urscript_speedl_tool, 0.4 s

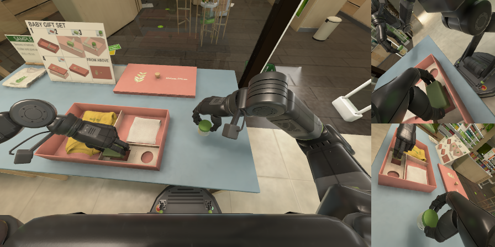R 70 374 236, 0 100 1, -79 -1 61, 40, tips 14 19 124, 24 73 125, 6 74 126, -10 43 56, -22 41 51. L -266 439 164, 0 100 0, -100 0 8, 65, tips 15 -5 125, 24 -85 126, 6 -86 125, -10 -43 56, -22 -42 51. Base. Head 0 52. Camera 515, 0 84 54, 100 0 0

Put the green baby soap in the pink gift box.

speedl(in_tool([0.000, 0.000, 0.000, 0.00, 0.00, 0.00]), a=5) # right
rq_move(187) # right
set_thumb([0.004, 0.000, 0.000]) # right
set_index([0.000, 0.000, 0.000]) # right
set_middle([0.000, 0.000, 0.000]) # right
set_ring([0.000, 0.000, 0.000]) # right
set_little([0.000, 0.000, 0.000]) # right
speedl(in_tool([-0.003, -0.002, 0.015, 0.00, 0.00, 0.00]), a=5) # left
rq_move(121) # left
set_thumb([0.000, 0.000, 0.000]) # left
set_index([0.000, 0.000, 0.000]) # left
set_middle([0.000, 0.000, 0.000]) # left
set_ring([0.000, 0.000, 0.000]) # left
set_little([0.000, 0.000, 0.000]) # left
set_base([0.000, 0.000, 0.000])
set_head([0.00, 0.00])
